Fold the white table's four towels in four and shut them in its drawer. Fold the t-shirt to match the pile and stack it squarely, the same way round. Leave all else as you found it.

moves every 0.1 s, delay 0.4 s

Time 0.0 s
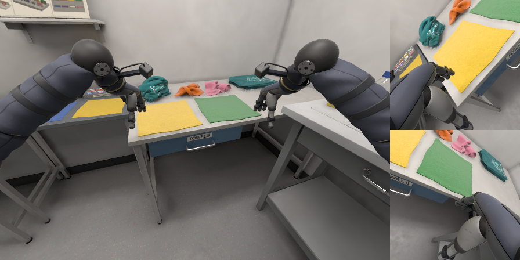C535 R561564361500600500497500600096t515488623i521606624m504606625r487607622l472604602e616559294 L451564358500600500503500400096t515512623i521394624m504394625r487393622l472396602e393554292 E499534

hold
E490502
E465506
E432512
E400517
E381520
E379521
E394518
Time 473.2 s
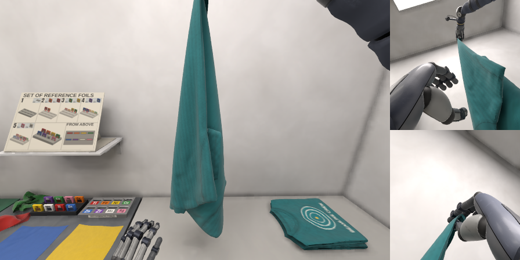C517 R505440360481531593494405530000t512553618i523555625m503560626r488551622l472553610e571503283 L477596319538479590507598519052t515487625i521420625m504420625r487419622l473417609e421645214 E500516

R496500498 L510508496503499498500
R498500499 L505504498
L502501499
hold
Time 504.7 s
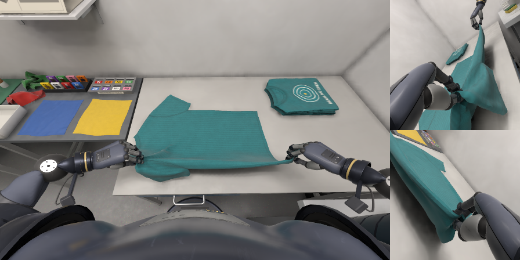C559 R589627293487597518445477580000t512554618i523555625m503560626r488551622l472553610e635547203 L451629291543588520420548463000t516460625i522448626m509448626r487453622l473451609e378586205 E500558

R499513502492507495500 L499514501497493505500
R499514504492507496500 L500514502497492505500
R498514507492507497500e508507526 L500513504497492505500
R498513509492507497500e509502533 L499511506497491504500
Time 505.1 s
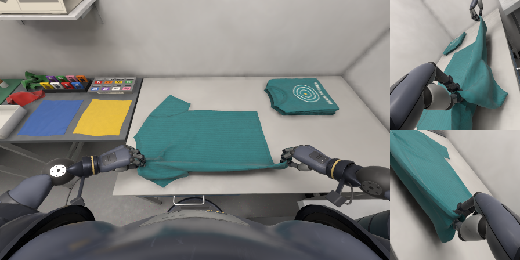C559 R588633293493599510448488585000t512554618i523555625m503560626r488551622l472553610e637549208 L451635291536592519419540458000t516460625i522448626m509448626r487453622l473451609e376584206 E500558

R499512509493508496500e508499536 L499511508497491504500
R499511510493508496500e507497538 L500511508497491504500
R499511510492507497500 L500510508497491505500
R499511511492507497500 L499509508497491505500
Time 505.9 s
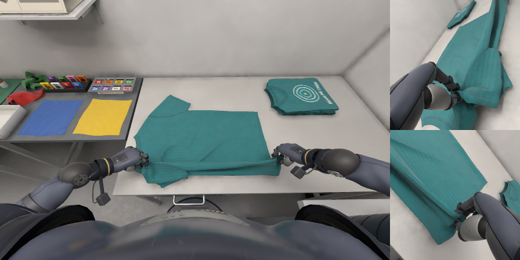C559 R587645298504599486468514594000t512554618i523555625m503560626r488551622l472553610e642554232 L450646295519597516428525435000t516460625i522448626m509448626r487453622l473451609e381593207 E500558

R499509508494505499500e496504521 L500507506495490503500
R500509508495505499500e496506519 L500506506495491503500
R499509507495505499500 L499506506495491504500
R499507508494504499500 L500506506495490504500
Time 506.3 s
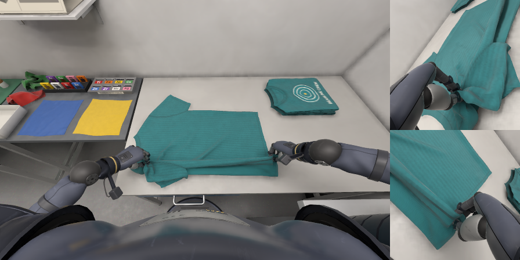C559 R586649302505597476477525594000t512554618i523555625m503560626r488551622l472553610e642555245 L449650298511599513437517424000t516460625i522448626m509448626r487453622l473451609e389603206 E500558

R500507508494504499500 L500505506496490504500
R500506507496504499500 L500504505497492503500
R500504505497503499500 L500503503497494502500
R500502503498502499500 L500501502
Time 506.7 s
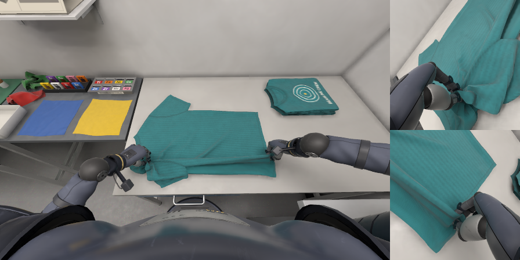C559 R586653305504594467485533593000t512554618i523555625m503560626r488551622l472553610e640557254 L449653301505600506448508415000t516459625i522448626m509448626r487453622l473451609e397612207 E500558

L500500501499499501500
hold
hold
hold
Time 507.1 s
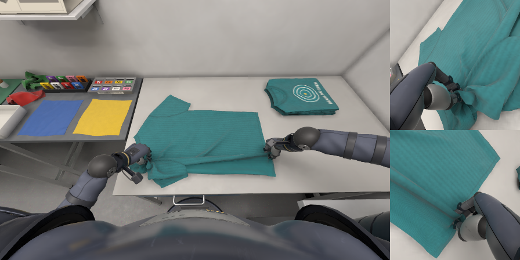C559 R586656308504592461491540591000t512554618i523555625m503560626r488551622l472553610e638558260 L449655302500600501459501409000t516460625i522448626m509447626r487453622l473451609e404617209 E500558

hold
Le482490507
Le466480515
Le464477518
Le467476520
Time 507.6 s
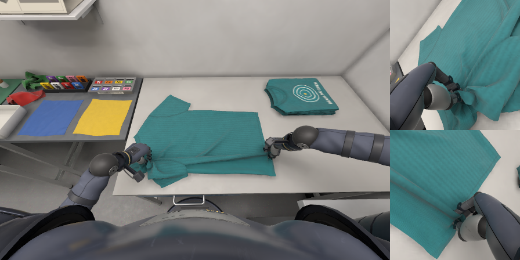C559 R586656308504592460492540591000t512554618i523555625m503560626r488551622l472553610e638558261 L449655303499600500460500409000t516459625i522448626m509447626r487453622l473451609e404618210 E500558

Le470476521
Le473476522
Le476476522
Le479476522
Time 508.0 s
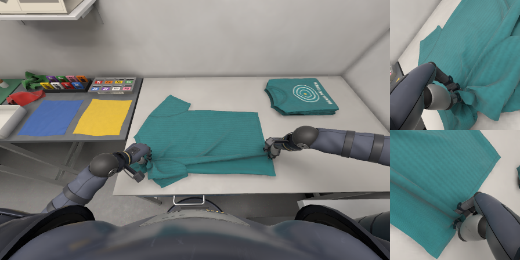C559 R586656308504592460492540591000t512554618i523555625m503560626r488551622l472553610e638558261 L449655303499600500460500409000t516459625i522448626m509447626r487453622l473451609e394611215 E500558

Le482477522
L500500500e485479521
Le488481520
Le490482519
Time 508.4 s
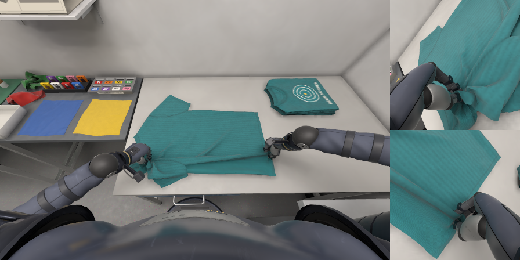C559 R586656308504592460492540591000t512554618i523555625m503560626r488551622l472553610e638558261 L449655303499600500460500409000t516459625i522447626m509447626r487453622l473451609e381601225 E500558

Le491482518
Le492483517
Le494485516
Le495486515
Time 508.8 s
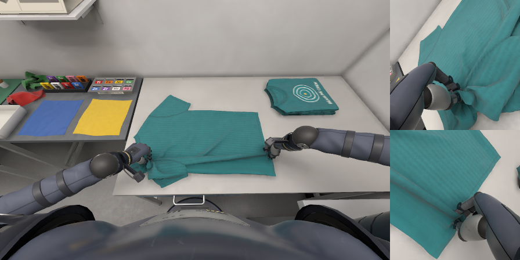C559 R586656308504592460492540591000t512554618i523555625m503560626r488551622l472553610e638558261 L449655303499600500460500409000t516459625i522447626m509447626r487453622l473451609e375592234 E500558

Le496487514
Le497489512
R500497498501500500500 L500499499500497500500
R500494495502500500500 L500498498500493500500
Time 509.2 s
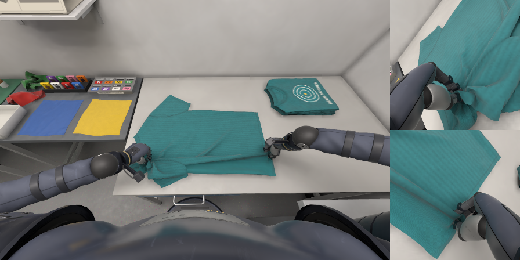C559 R586656308504592460492540591000t512554618i523555625m503560626r488551622l472553610e638558261 L449655303499600500460500409000t516459625i522447626m509447626r487453622l473451609e372585242 E500558

R500492491504499501500 L500496496500489500500
R500490489505499501500 L500495495500486500500e502506501
R500489489505499501500 L500494495500484500500
R500489489505499500500 L500494496500483500500
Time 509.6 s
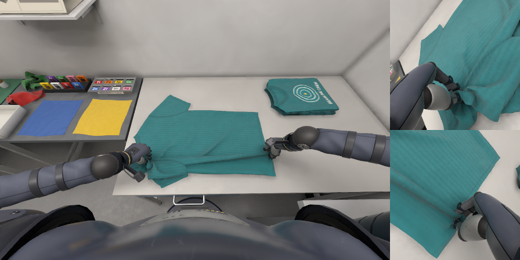C559 R586655307504592461492539592000t512554618i523555625m503560626r488551622l472553610e638558260 L449655302499600500463500407000t516459625i522447626m509447626r487453622l473451609e371581246 E500558

R500490489506499500500 L500495496500483500500
R501491489506499501500 L499496495500484500500
R501492489505499501500 L500496495500484500500
R500493489505499500500 L500497495500484501500
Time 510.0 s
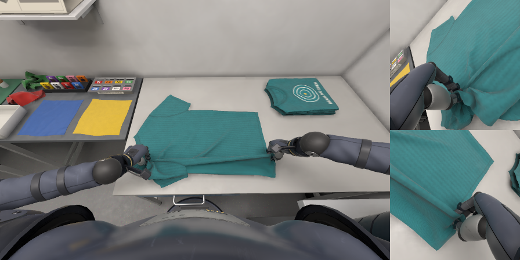C559 R586651303503595468490532594000t512554618i523555625m503560626r488551622l472553610e640556253 L449652301500600500484500401000t516459625i522447626m509447626r487453622l473451609e372583246 E500558

R500494490505499500500 L500497495499484501500
R500494490505500501500 L500497496499484500500
R500495489505500501500 L500497495498484499500
R500495488505499501500 L500497495498484499500
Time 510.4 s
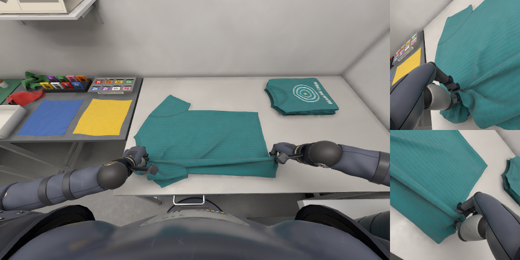C559 R586647299503597476488524596000t512554618i523555625m503560626r488551622l472553610e642555243 L449651299500600500509500400000t516459625i522448626m509447626r487453622l473451609e375590246 E500558

R500495488505499501500 L500498494498484499500
R500495488504499501500 L499498494498484499500e511513503
R500496489504499501500 L499498494497484499500
R500497490505499500500 L499498495497484499500
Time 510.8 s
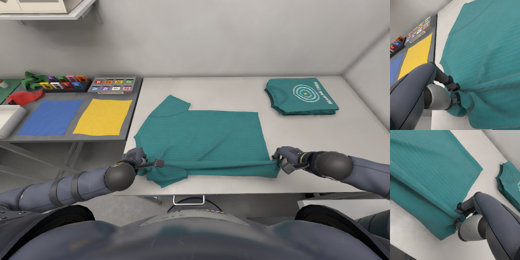C559 R586644294502599485487515598000t512554618i523555625m503560626r488551622l472553610e642553231 L449649296502600498536497407000t515459625i522448626m509447626r487453622l473451609e380599247 E500558

R501497491505500500500 L499498496498484499500
R500497491505500501500 L499498496498484500500
R500498494504499501500e498494491 L500499497498487500500e506503513
R500499497503499500500 L501500499498490499500e497488529
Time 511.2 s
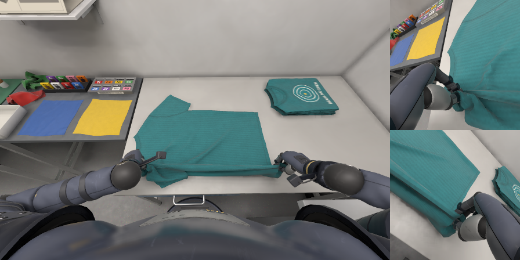C559 R586643290501600491485509598000t512554618i523555625m503560626r488551622l472553610e641551225 L449648294504600495555494417000t515459625i522448626m509447626r487453622l473451609e384603247 E500558

R500500499502500500500 L502500502499492499500e492475544
R500500499 L499500500498491499500e493467549
R500500500498500500500e501496507 L496500500498487498500e495475532
R500501501495500500500e504496516 L496500500497485497500e498490511
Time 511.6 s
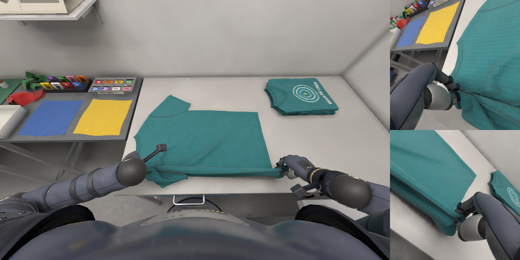C559 R586642287501600498484502599000t512554618i523555625m503560626r488551622l472553610e640550219 L449648292507600494571491430000t515459625i522448626m509447626r487453622l473451609e388608250 E500558

R499503503494501499500 L498502500497485496500e499500500
R499505505493501499500 L498503501497485495500
R499506507492501499500 L499503501497485495500
R500507507493501499500 L498503502498485495500
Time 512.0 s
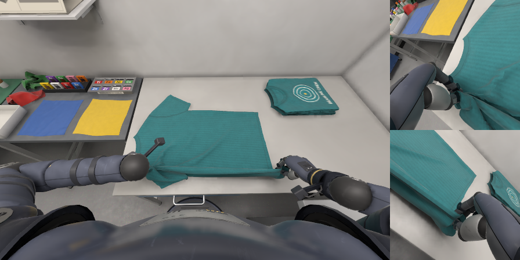C559 R586642287501600497484503599000t512554618i523555625m503560626r488551622l472553610e640548218 L449648292511599494582488444000t515459625i522448626m509447626r487453622l473451609e386597266 E500558

R500508508493501499500 L498504502498484495500
R500509509492501499500 L498505502498485495500
R499510511491501499500 L498506503498486494500
R499513513489502499500 L498507505498488492500
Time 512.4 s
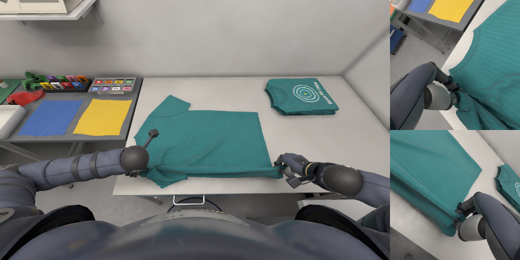C559 R586644289502599486486514598000t512554618i523555625m503560626r488551622l472553610e642550227 L448649292519598493591479464000t515459625i522448626m509447626r487453622l473451609e386598265 E500558

R499517518486502498500 L498509508499490491500
R499519521486502498500 L497510510499491490500
R499516518489502499500 L497509510499493491500
R499511512492501499500 L498506507500495494500
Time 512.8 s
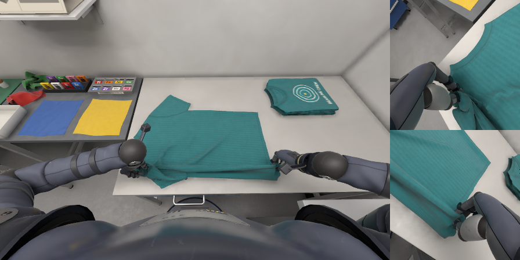C559 R585649292503596473488527596000t512554618i523555625m503560626r488551622l472553610e642553237 L448651294530595496594470486000t514459625i522448626m509447626r487453622l473451609e385599263 E500558

R499505506 L499502503
hold
L500500500500500500500
hold
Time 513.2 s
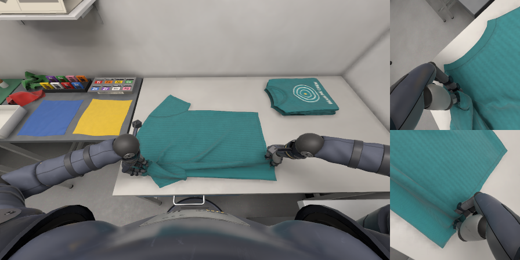C559 R585656299504589455491545589000t512554618i523555625m503560626r488551622l472553610e640559254 L447655298542591499591458498000t514459625i522448626m509447627r487453622l473451609e382596258 E500558

hold
hold
hold
hold
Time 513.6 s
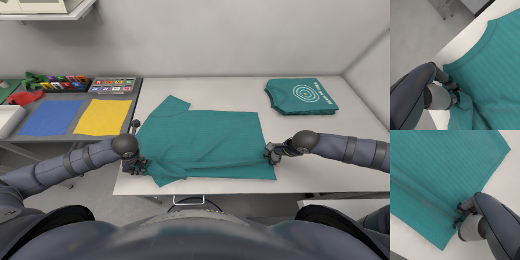C559 R585657300504589454491546588000t512554618i523555625m503560626r488551622l472553610e639560258 L447656299543590500590457499000t514459625i522448626m509447627r487453622l473451609e381596258 E500558

L500500500500500499500
hold
hold
hold
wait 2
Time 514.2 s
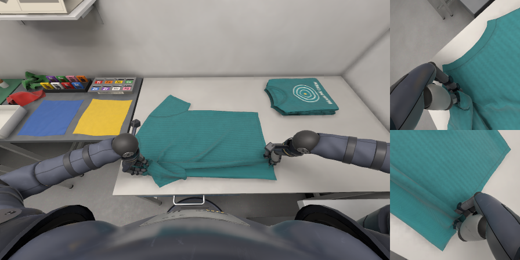C559 R585657300504589454491546588000t512554618i523555625m503560626r488551622l472553610e639560257 L447656299544590500590456499000t514459625i522448626m509447627r487453622l473451609e381596258 E500558

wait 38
R500500501t508524484
R500500502499501500500t507516490i497483492m502488494r500502500l500502500 L499500499t505463480i497520490m496512493r500499500l499499500
R500500503t504496501i498496497m501496497r500508500l500508500 L498499499t502488494i498503497m496501497r500489501l499493500
R500499504500500500500t503483506i498503500m501499499r500508500l500505500 L498499500t501499499i499499499m496499499r500492500l499494500
R500498506t503472506i497512500m501507499r500513500l500512500 L497498501t502511499i500489499m499490499r500488500l500488500
R500498507t504475507i497507501m501501499r500505500l500505500 L496497501t502507500i500496499m499496499r500497499l500495500
R500497508t502478502i498512500m500509500r500510500l500508500 L495496501t502515499i500488499m499489499r500491499l500490500
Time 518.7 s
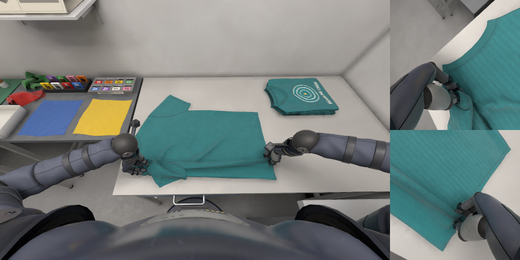C559 R585657301504588453492547588000t512554618i523555625m503560626r488552622l472554610e639560258 L447656298544590499590456499000t514459625i522448626m508447627r487453622l473451609e381596258 E500558

R501495509t500495500i500503500m500502500r500503500 L494495501t500505500i500496500m500497500r500496500l500495500
R501494510t499494500i501507500m500508500r500509500l501509500 L493493501t500510501i500489501m500490501r501489500l501490500
R501492510t499501500i501502500m500503500r500503500l500505499 L493491500t500504501i500496501m500495501r500493500
R502490512t500495500i500507500m500507500r500507500l500509499 L492489499t500509500i500491500m500490500r500489500l500489500
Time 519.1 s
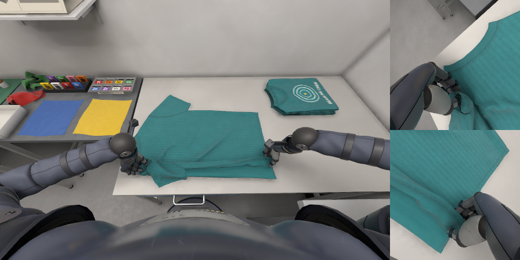C559 R585656303504588453492547588018t515531624i521564625m504564625r488564622l472564610e638560259 L446655299544590500590456499010t515465624i521440625m504440625r487441622l472440609e380595257 E500558

R502487513t500498500i500503500m500503500r500503500l500504500 L491487500t500502500i500499500m500498500r500497500l500496500
R502483514t500495500i500505500m500505500r500505500l500506500 L492484499t500506500i500494500m500494500r500494500l500493500
R502480516t500497500 L493482498t500504500
R502478516l500502500 L495479497r500496500
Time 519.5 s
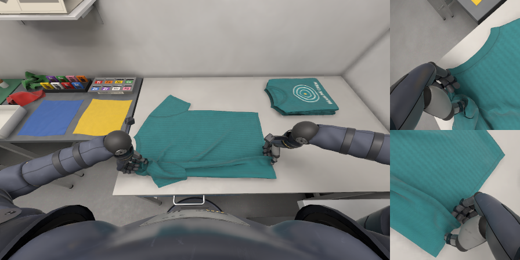C559 R585653307504588453492547588034t515522625i521571625m504570625r488571622l473572610e638560261 L443652299544590500590456499028t515475625i521431626m504432626r488432621l473431609e378592256 E500558

R502479514 L497479497
R501487509 L498487498
hold
hold
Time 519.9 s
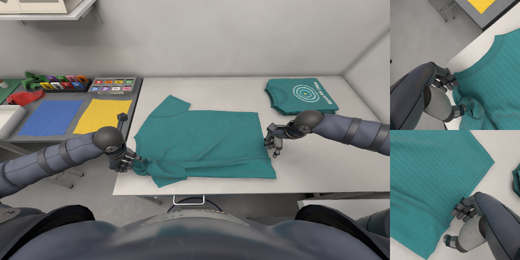C559 R586646314504588453492547588042t515518625i521575625m504575625r488576622l472578609e638559262 L440645298544590500590456499040t515481625i521426626m504425626r487425621l473423610e375587255 E500558

hold
hold
hold
L501500500
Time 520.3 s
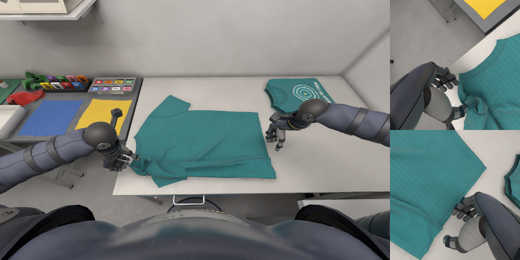C559 R586640318504588453492547588044t515517625i521576625m504576625r488577622l472579609e638558263 L439639297544590500590456499043t515482624i521424626m504424626r487423621l473421610e373584254 E500558

hold
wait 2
R500497500e500495501 L500498500
R500491500e500488501 L500492500e501492501
R500483500e500483500 L500483500e500485501
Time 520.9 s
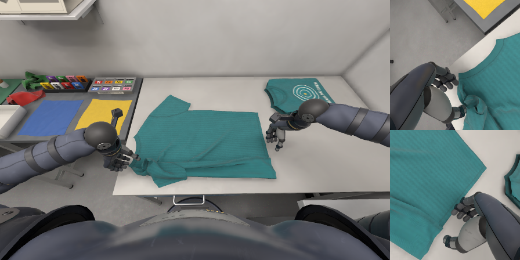C559 R586641318504588453492547588044t515517625i521576625m504576625r488577622l472579609e638558263 L439639298544590500590456499043t515482624i521424626m504424626r487423621l473421610e374584254 E500558

R500477499e501481498 L500477499e500481501
R500477499e501481498 L500477499e500481501
R500481500e500483500 L500482500e501483500
R500483500e500482500 L500483501e501482500
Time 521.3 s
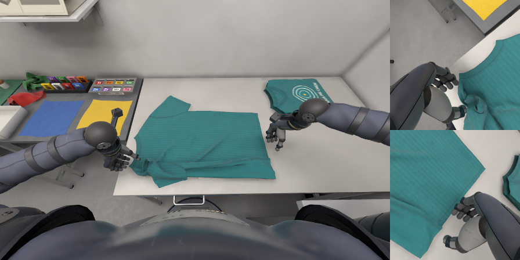C559 R586640318504588453492547588044t515517625i521576625m504576625r488577622l472579609e638557263 L439639298544590500590456499043t515482624i521424626m504424626r487423621l473421610e374585255 E500558

R500486501e499481502 L500486500e501481500
R500492501e499487502 L500493500e501488499
R500498500
hold
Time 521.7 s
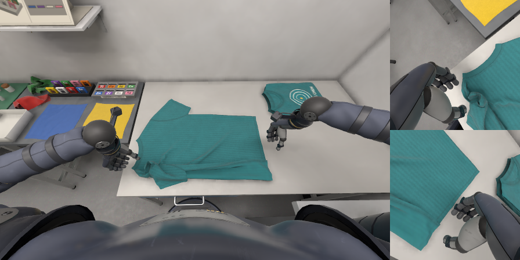C559 R586639318504588453492547588044t515517625i521576625m504576625r488577622l472579609e638557263 L439638298544590500590456499043t515482624i521424626m504424626r487423621l473421610e374585255 E500558

L500499500
hold
hold
L503502499500504501500
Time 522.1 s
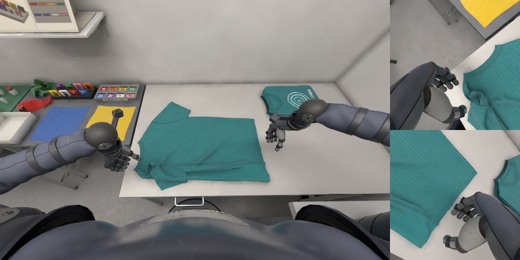C559 R586641318504588453492547588044t515517625i521576625m504576625r488577622l472579609e638557263 L439640298544590499590456499043t515482624i521424626m504424626r487423621l473421610e374584255 E500558

L506504498501508503500t500499500i500501500m500501500r500501500l500501500
L510507497502512504500
L513510496502515504500t500498500r500502500
L514511495502517505500t500499500i500501500m500501500r500501500
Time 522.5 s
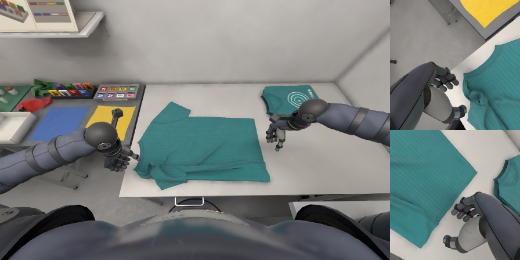C559 R586640318504588453492547588044t515517625i521576625m504576625r488577622l472579609e638557263 L439640297544590499590456498043t515482624i521424626m504424626r487423621l473421610e374584254 E500558

L513511494502517505500r500501500l499501500
L513511494503517505500i500501500m500501500r500501500
L513511494503517505500l500501500
L513510493502516505500t500495499i500503499m500502499r500501500l500501500
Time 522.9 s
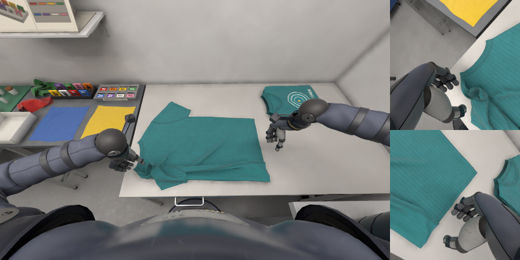C559 R586640318504588453492547588044t515517625i521576625m504576625r488577622l472579609e638557263 L444643296538592493590461479041t515481624i521425626m504425626r487425622l473422610e377589257 E500558

L512510493502516505500t500498500i500502500m500502500r500501500
L512511493502517505500t500496500i500503500r500501500l500502500
L511511493502517505500t500500501i500501500m500501500r500502500e508507506
L511511493503517504500t500496500i500502500m500501500e506505506
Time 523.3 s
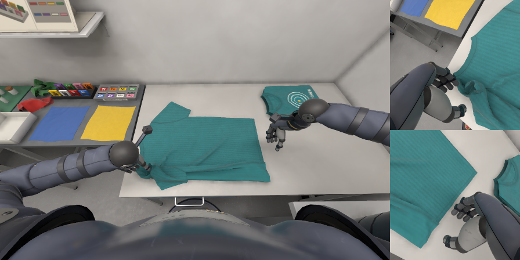C559 R586640318504588453492547588044t515517625i521576625m504576625r488577622l472579609e638557263 L449648293528595488584470455039t515481624i521426626m504426626r487426622l472423610e381595260 E500558

L511511493504517504500t500501500i500501500r500502500l500502500
L511510491504517503500t499500500m500501500
L511509490505516502500t499500500r500501500l500502500
L511508490505516502500m500502500r500501500
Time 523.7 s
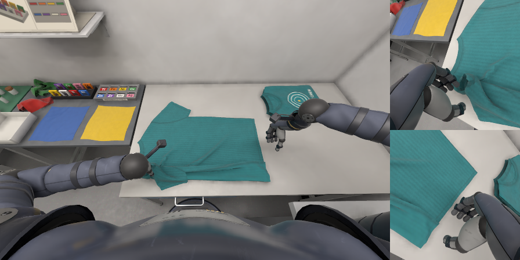C559 R586640318504588453492547588044t515517625i521576625m504576625r488577622l472579609e638557263 L454653290517597485571477434034t515477624i521429625m504428625r487427621l473425610e385599262 E500558

L511508489505517502500t500499500i500501500r500502500l500502500
L510509489505517502500t501496499i500502500
L510510490505517502500t500499500m500502500e501501500
L508512490505517502500t501496500i500502500m500501500
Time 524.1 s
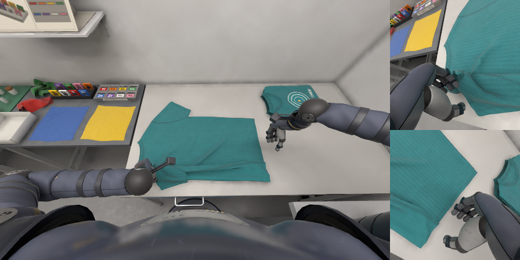C559 R586640318504588453492547588044t515517625i521576625m504576625r488577622l472579609e638557263 L458657286509599489553486417032t515477624i521430625m504429625r488429621l473427610e387601263 E500558

L506514491505516502500t500500501i500501500m500502500r500501500l500501500
L504519491505515501500t500497500i500502500
L502524492505515501500t500501500i500500501
L500526493504512501500i500499500e499500498
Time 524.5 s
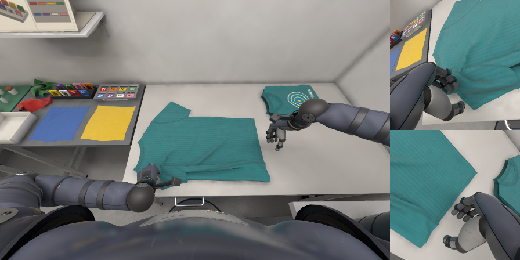C559 R586640318504588453492547588044t515517625i521576625m504576625r488577622l472579609e637557263 L463663282502600495526495404028t515474624i521432625m504431625r488431621l473429610e388603262 E500558

L500525495503507500500i500499500
L500516498502503500500
hold
hold
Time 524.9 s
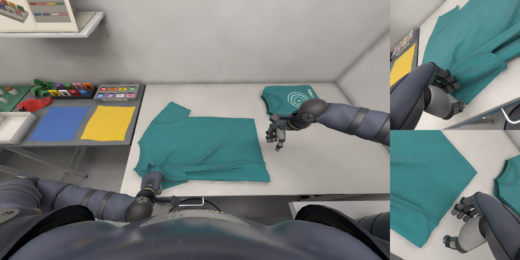C559 R586640318504588453492547588044t515517625i521576625m504576625r488577622l472579609e638557263 L464671279500600502507502400025t515473624i521433626m504432625r488431621l473429610e388603260 E500558

L500500500
hold
hold
hold
L500500499502500500500i500501500r500504500l500504500
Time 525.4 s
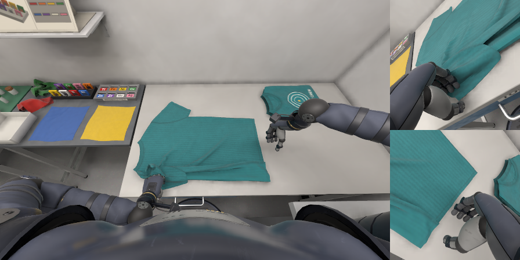C559 R586640318504588453492547588044t515517625i521576625m504576625r488577622l472579609e638557263 L464677278499600504502504400027t515474624i521432626m504433625r488431621l473429610e388604260 E500558

L500500499503500500500t501493498i500504499m500502499r500506500l500507500
L500501499t500497500i500504500m500503500r500502500l500503500
L500501499501500500500t501490498i500505499m500503500r500504500l500503500
L500500499t502477492i499512496m500506498l500502500
Lt504464483i499520492m501510496r500504500l500504500
Lt503474488i499515495r500503500
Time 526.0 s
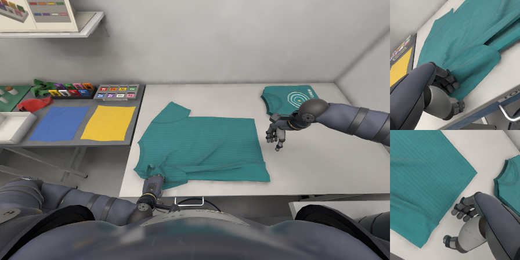C559 R586640318504588453492547588044t515517625i521576625m504576625r488577622l472579609e638557263 L464677278499600507502507400022t515471624i521434625m504433625r488436621l473434610e389605259 E500558

Lt503477487i500516494m500507498r500503500l500503500
L500500499t503478488m500505499r500503500l500503500
Lt504475485i499519492m500507498r500503500l500504500
L500500499r500503500
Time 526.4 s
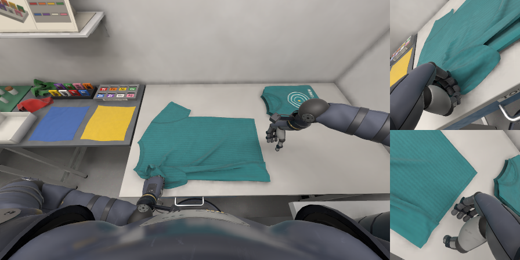C559 R586640318504588453492547588044t515517625i521576625m504576625r488577622l472579609e638557263 L464677278499600507502507400000t516455619i520442623m504441622r488439621l473437610e389605259 E500558

L500500499t505475485i498520492m500508498r500503500l500503500
L500501498t506474485
Lt507473484i501521491m501509497r500502500l500502500
L500500500t507472483i501522490m501509496r500503500l500503500
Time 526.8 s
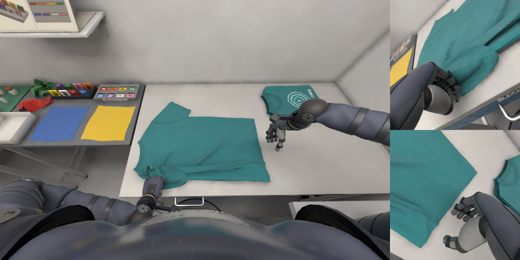C559 R586640318504588453492547588044t515517625i521576625m504576625r488577622l472579609e638557263 L464677277499600507502507400000t514453619i521442624m504444623r488443621l473441610e389605259 E500558

L500500501t507472483m501510496
hold
Li501523490
hold
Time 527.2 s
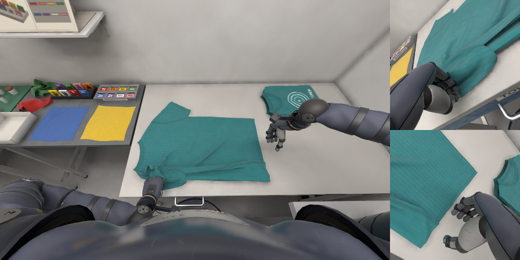C559 R586640318504588453492547588044t515517625i521576625m504576625r488577622l472579609e637557263 L464677277499600507502507400000t513453620i518443624m503444624r488445622l473444610e389605258 E500558

Lt507471482m502511495r500501500l500501500
Lt507471482i498520490
Lt506476485i498516492m501512495r500502500l500502500
hold
